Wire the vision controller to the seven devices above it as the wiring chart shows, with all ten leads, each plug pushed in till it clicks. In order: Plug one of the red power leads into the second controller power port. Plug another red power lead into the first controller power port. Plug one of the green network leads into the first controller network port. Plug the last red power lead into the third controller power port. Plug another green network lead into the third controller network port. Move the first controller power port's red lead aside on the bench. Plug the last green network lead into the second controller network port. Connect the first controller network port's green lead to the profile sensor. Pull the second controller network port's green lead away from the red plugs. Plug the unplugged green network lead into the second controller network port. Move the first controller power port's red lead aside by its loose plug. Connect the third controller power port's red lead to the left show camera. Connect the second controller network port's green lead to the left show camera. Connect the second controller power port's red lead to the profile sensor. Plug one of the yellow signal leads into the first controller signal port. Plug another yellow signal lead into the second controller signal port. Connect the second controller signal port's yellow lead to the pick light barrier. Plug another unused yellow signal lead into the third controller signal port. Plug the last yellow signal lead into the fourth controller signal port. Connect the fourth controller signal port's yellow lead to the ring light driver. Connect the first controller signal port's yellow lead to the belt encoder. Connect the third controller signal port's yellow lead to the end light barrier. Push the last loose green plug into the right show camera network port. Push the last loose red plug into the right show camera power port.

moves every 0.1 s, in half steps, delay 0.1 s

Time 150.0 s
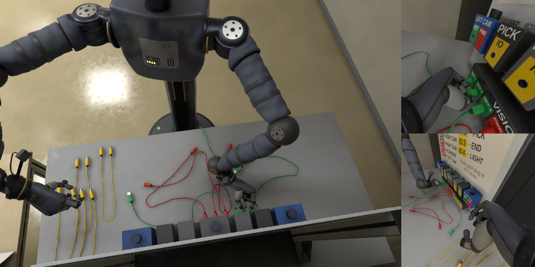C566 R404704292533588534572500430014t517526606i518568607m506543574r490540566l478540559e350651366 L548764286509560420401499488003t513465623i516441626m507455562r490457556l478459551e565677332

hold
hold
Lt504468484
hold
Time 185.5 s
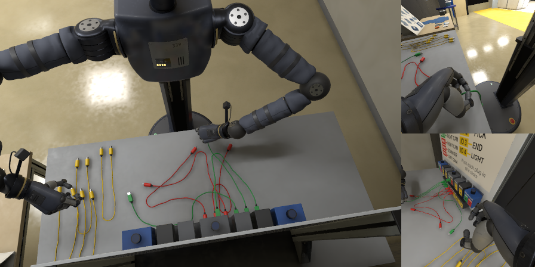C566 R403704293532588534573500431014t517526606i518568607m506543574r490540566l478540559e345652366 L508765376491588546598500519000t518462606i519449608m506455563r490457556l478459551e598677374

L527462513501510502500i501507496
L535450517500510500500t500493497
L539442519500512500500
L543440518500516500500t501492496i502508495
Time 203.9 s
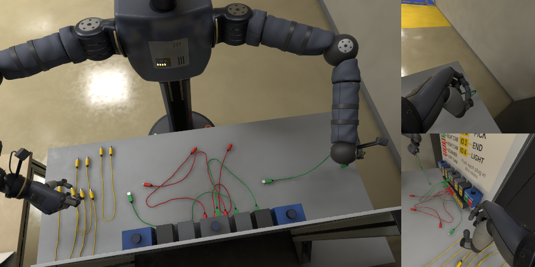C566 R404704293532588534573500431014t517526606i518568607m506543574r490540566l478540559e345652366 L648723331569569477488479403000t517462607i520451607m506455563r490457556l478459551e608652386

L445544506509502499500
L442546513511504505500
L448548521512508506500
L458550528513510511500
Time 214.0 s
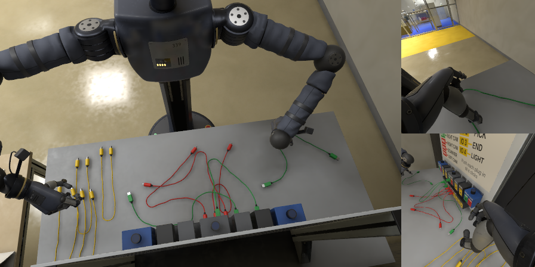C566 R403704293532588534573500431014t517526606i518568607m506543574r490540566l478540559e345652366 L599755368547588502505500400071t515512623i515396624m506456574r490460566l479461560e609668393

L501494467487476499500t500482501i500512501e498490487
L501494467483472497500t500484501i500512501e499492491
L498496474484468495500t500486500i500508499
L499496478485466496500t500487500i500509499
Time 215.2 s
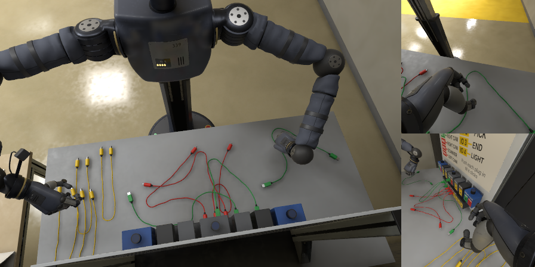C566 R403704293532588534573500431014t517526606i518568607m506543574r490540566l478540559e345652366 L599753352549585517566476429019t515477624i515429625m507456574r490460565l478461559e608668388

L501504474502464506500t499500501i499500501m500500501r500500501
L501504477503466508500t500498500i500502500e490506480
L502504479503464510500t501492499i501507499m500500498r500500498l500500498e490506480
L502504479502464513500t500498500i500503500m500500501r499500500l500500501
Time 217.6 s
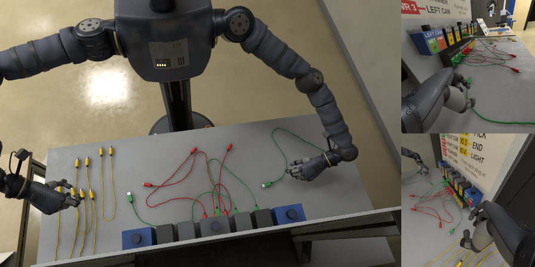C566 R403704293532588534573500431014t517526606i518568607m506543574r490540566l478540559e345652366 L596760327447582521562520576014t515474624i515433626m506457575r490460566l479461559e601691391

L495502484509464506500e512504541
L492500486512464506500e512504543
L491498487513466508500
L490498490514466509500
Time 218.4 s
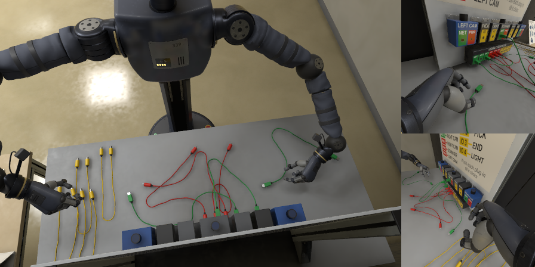C566 R403704293532588534573500431014t517526606i518568607m506543574r490540566l478540559e345652366 L591760320430572505513505599014t515474624i515433626m506456575r490460566l479461559e604692406

L472524486508480507500e491520509
L472528486505488504500
L480526490
L488514494500500500500
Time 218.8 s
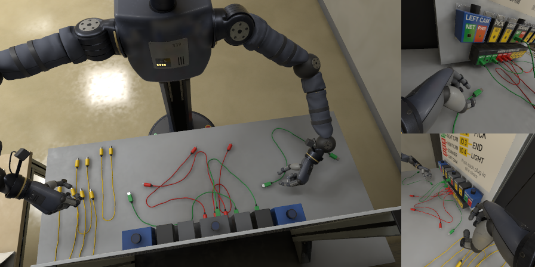C566 R403704293532588534573500431014t517526606i518568607m506543574r490540566l478540559e345652366 L586765317427568500500500600014t515474624i515433626m506456575r490460566l479461559e602696407

hold
L501500502
hold
hold
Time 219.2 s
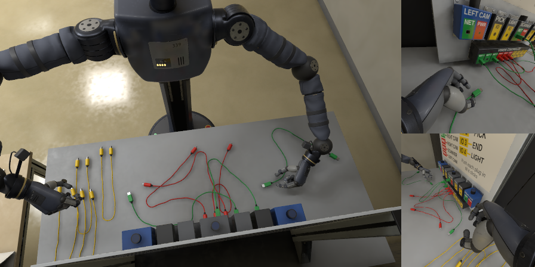C566 R403704293532588534573500431014t517526606i518568607m506543574r490540566l478540559e345652366 L585766317427568500500500600014t515474624i515433626m506456575r490460566l479461559e602696406

hold
hold
Le490518507
Le483532510
L498500501e480534510
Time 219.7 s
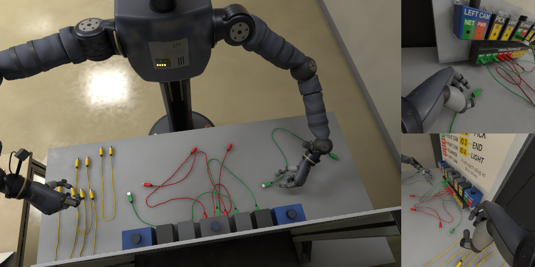C566 R403704293532588534573500431014t517526606i518568607m506543574r490540566l478540559e345652366 L585766317427568500501500600014t515474624i515433626m506456575r490460566l479461559e600700408

Le479532508
Le478532507
Le475534503
Le471534501
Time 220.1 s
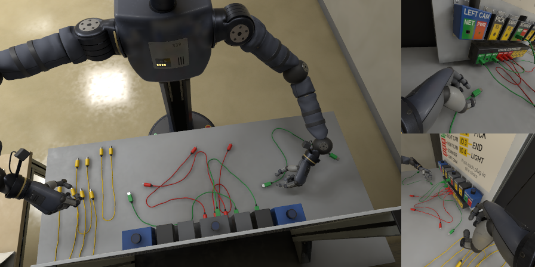C566 R403704293532588534573500431014t517526606i518568607m506543574r490540566l478540559e345652366 L585766317427568500500500600014t515474624i515433626m506456575r490460566l479461559e595707409

Le470534500
Le469534495
Le467534492
Le467530489
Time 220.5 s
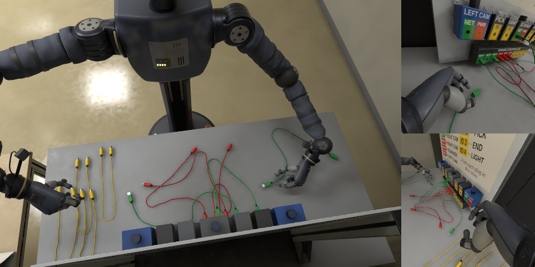C566 R403704293532588534573500431014t517526606i518568607m506543574r490540566l478540559e345652366 L585766317427568500500500600014t515474624i515433626m506456575r490460566l479461559e588714409

hold
L500500500
hold
L500500500
hold
L496502498500496500500
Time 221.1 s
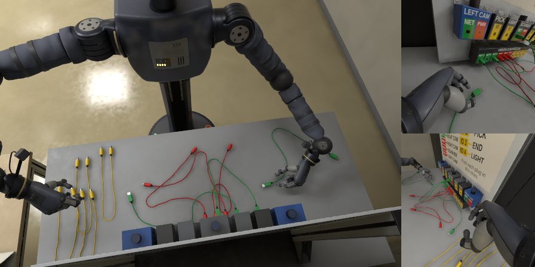C566 R403704293532588534573500431014t517526606i518568607m506543574r490540566l478540559e345652366 L585766317427568500500500600014t515474624i515433626m506457575r490460566l479461559e586716408

L485508496500482500500
L475512493500470500500
L474514494500466500500
L475516496498468501500
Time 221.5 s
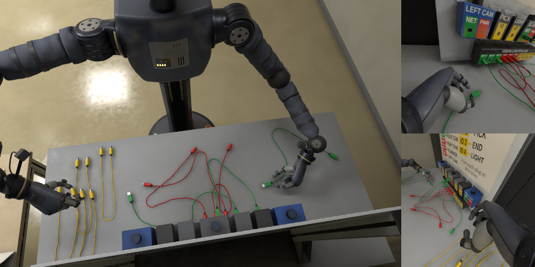C566 R403704293532588534573500431014t517526606i518568607m506543574r490540566l478540559e345652366 L582768315428569491488500599014t515474624i515433626m506456575r490460566l479461559e583719414

L483524497498474501500
L490528497500482500500
L496526498500492500500
L497520500
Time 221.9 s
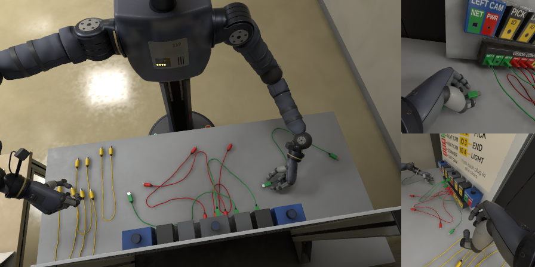C566 R403704293532588534573500431014t517526606i518568607m506543574r490540566l478540559e345652366 L578773314431568477468500595014t515474624i515433626m506457575r490460566l479461559e577723420

L500508500
hold
Lt499498500i500503500
Lt499495500i500506500
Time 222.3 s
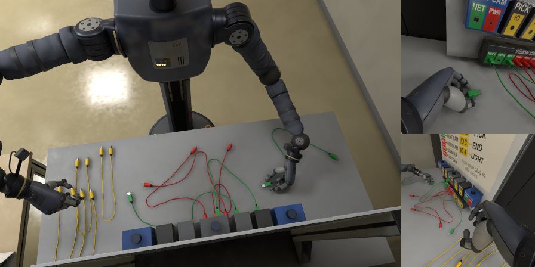C566 R403704293532588534573500431014t517526606i518568607m506543574r490540566l478540559e345652366 L578775314431568476468500595014t516474624i515433626m506457575r490460566l479461559e577724420

hold
Lt499496500i500506500
Lt499496500i501506500
Lt499496500i501507500
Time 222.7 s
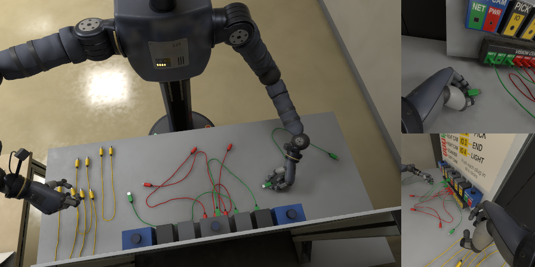C566 R403704293532588534573500431014t517526606i518568607m506543574r490540566l478540559e345652366 L578775314431568476468501595006t516469624i516440626m506457575r490460566l479461559e577724420

Lt499500500i500503499
Lt500494498i501508497m500500499r500500499
Lt500488496i502514495m500500497r500500497l500500497
Lt500482494i503517493l501500497
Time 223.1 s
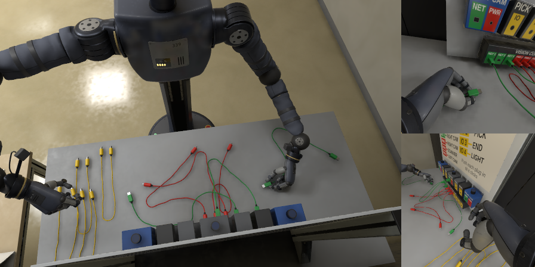C566 R403704293532588534573500431014t517526606i518568607m506543574r490540566l478540559e345652366 L578775314431568476468500595004t516469624i516442626m506456573r490460565l479461559e577724420

Lm500500497r500500497
L500496500i503517493m500500497r500500497l501499498
L500488500i503517494m500500497l501500498
L500476500t501487496i502513496m500500497r500500497l500500498
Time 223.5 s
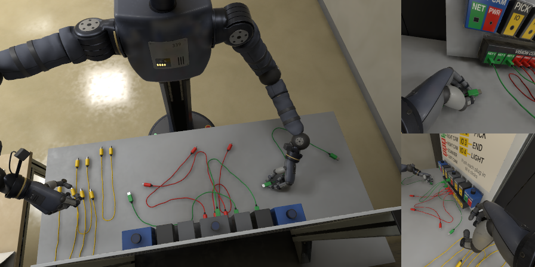C566 R403704293532588534573500431014t517526606i518568607m506543574r490540566l478540559e345652366 L578774314431568477468500595004t515468624i516442625m507456570r490460561l479460555e577723420

L500466500t501492498i501508498m500500497l500500498
L500456500m500500497r500499497l500500498
L500450500m500500497l500499498
L500466500m500500497
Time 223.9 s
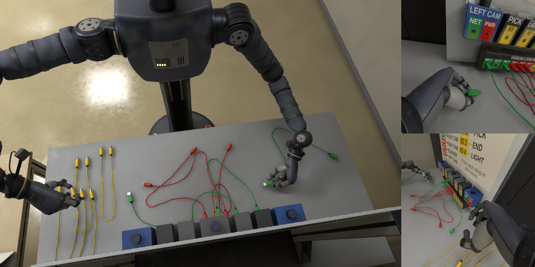C566 R403704293532588534573500431014t517526606i518568607m506543574r490540566l478540559e345652366 L578765314431568476468500595004t515468624i516442626m507456566r490459558l479460553e580721423

L500488500
L500498500m500499499r500499499l500499499
hold
hold
L492494496511490502500
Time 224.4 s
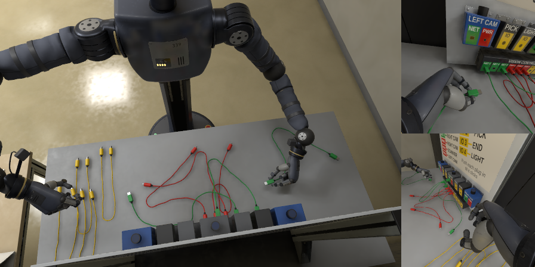C566 R403704293532588534573500431014t517526606i518568607m506543574r490540566l478540559e345652366 L578763314431568477468500595005t515468624i516442626m507455564r490458557l478459551e581720424

L485488493520480503500
L482486493522476503500
L482488496525474504500t502490497i502510496m500500499r499499499
L484490495525472504500t502491498i502509497
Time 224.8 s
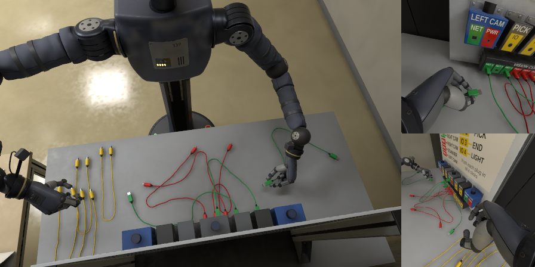C566 R403704293532588534573500431014t517526606i518568607m506543574r490540566l478540559e345652366 L574761313433571477453484587005t516468624i516442626m507455564r490458557l478459551e584718425

L482490496525470504500t502489497i502511496
L482490496522468503500t501487496i502512496
L482490496520468500500t501485496i502514495
L479490498518468497500t501484495i502516494
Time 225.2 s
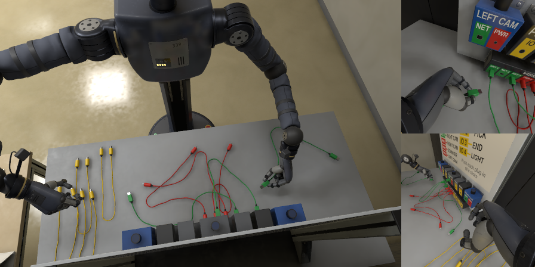C566 R403704293532588534573500431014t517526606i518568607m506543574r490540566l478540559e345652366 L571759312438574473434469569004t516468624i516442626m507455563r490458556l478458551e581720423

L478492501516466495500t502483494i503517493
L478494504512464493500i503517493
L479494505509464489500
L478498507506464488500
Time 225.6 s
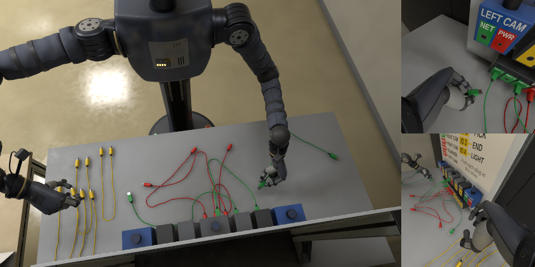C566 R403704293532588534573500431014t517526606i518568607m506543574r490540566l478540559e345652366 L567757312450580466417468546004t516467624i517442626m507455563r490458556l478458551e573726420

L478500507502464486500
L477504502498466487500
L476506495495466486500
L479506491489468485500
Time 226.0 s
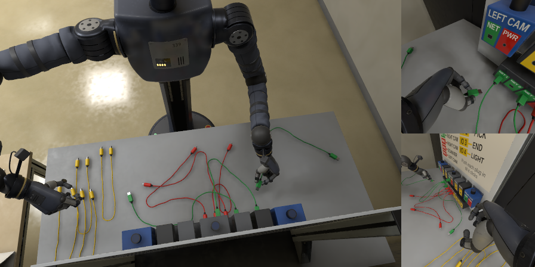C566 R403704293532588534573500431014t517526606i518568607m506543574r490540566l478540559e345652366 L562758312469583454405477522004t516467624i516442626m507455563r490458556l478458551e560732418

L482506489485468486500
L483508487482470486500
L483508487479472485500t502485495i502515494e462510496
L485508489477472485500t502487496i501514495e482504496
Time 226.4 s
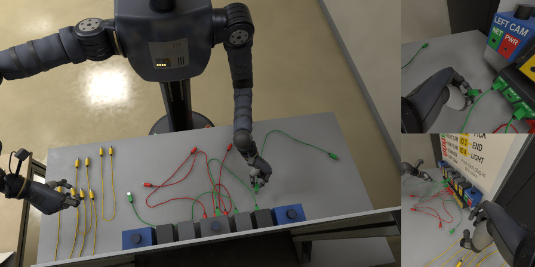C566 R403704293532588534573500431014t517526606i518568607m506543574r490540566l478540559e345652366 L559759309491578438401489501004t516467624i516442626m507455563r490458556l478458551e549735418

L483508487475474486500t502488497i501512496e489502488
L476510473479480488500t501493498i501508498e495500469
L468514459483484490500e501498447
L462514448491490494500e506494431
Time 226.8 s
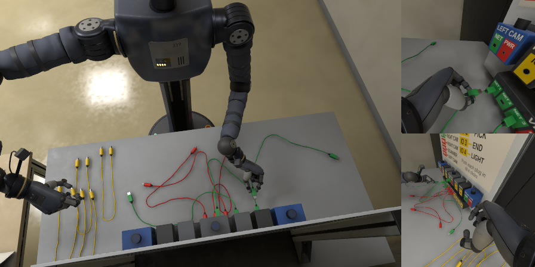C566 R403704293532588534573500431014t517526606i518568607m506543574r490540566l478540559e345652366 L554761302509567426401497486005t516468624i516441626m507455563r490458556l478458551e547735411

L463516446e498492432
L471512454500500500500t501491498i501510497e486494451
L479508471t501492498i501509497
L489504488
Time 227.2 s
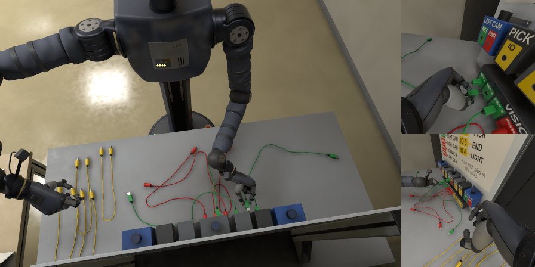C566 R403704293532588534573500431014t517526606i518568607m506543574r490540566l478540559e345652366 L548763293511566425401498484005t516468624i516442626m507455563r490458556l478458551e546734401

L498500497
hold
hold
L502500499502504496500
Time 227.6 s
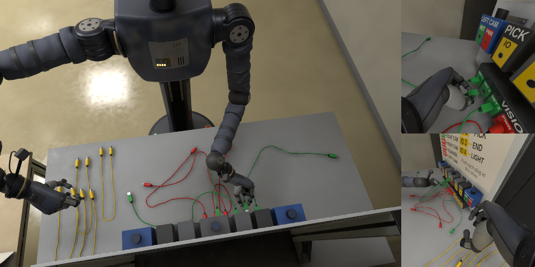C566 R403704293532588534573500431014t517526606i518568607m506543574r490540566l478540559e345652366 L548764292510566425401498485005t516468624i516442626m507455563r490458556l478458551e545734399

L502500496504506495500
L502500493
L503500490
L503500490
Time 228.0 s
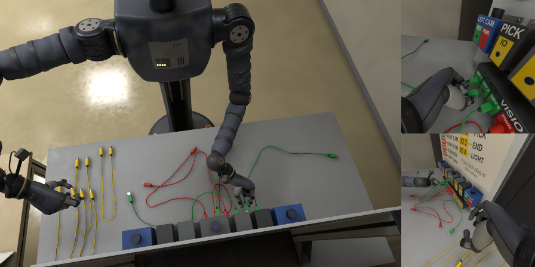C566 R403704293532588534573500431014t517526606i518568607m506543574r490540566l478540559e345652366 L548764291510567426401501487005t516468624i516442626m507455563r490458556l478458551e546734398

L503500490
L500500490
L500500490
hold
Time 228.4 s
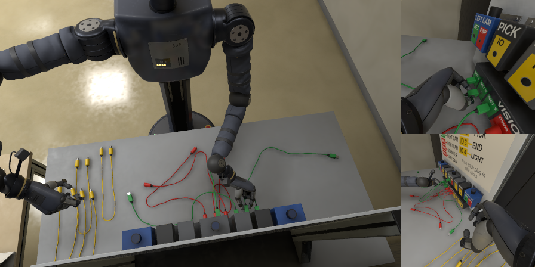C566 R403704293532588534573500431014t517526606i518568607m506543574r490540566l478540559e345652366 L548764289510567426401501487005t516468624i516442626m507455563r490458556l478458551e545733396

Lt502490498i502510497
L500500497t502489497i502512496
Lt502487496i502514495
Lt502482494i503518493
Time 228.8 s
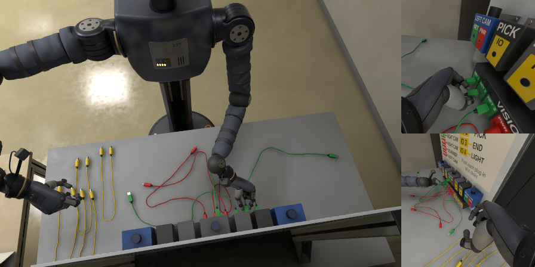C566 R403704293532588534573500431014t517526606i518568607m506543574r490540566l478540559e345652366 L548764289510567426401501487004t516468624i516442626m507455563r490458556l478458551e545733396

L499500491494500499500t504472488i506528486m500500501r500500501
L497502485489500498500t505466484i507534481
L496502481486500498500i507535481m499500500r500499500
L495500479486502498500t504466484i508536480m500500499
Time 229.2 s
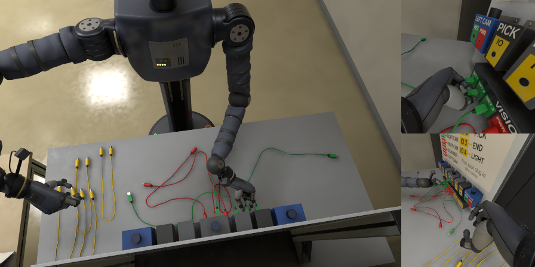C566 R403704293532588534573500431014t517526606i518568607m506543574r490540566l478540559e345652366 L548764287511562422401501486003t515466624i516442626m507455564r490457557l478458551e544733396

L495498476487502499500
L496498471490502500500
L498500467493502500500
L496498468494502499500
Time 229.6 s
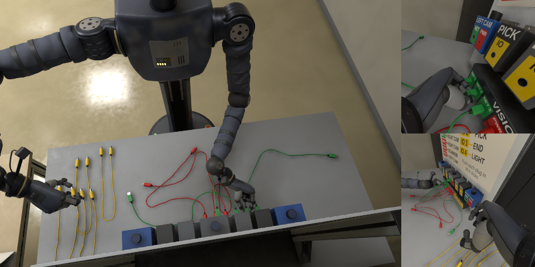C566 R404704294532589534573500431014t517526606i518568607m506543574r490540566l478540559e345652366 L548764285512557419401501486002t513465623i516441626m507455563r490457556l478458551e544733395

R498504494 L496500468
L499500471
L501502484
R502504489 L502502496
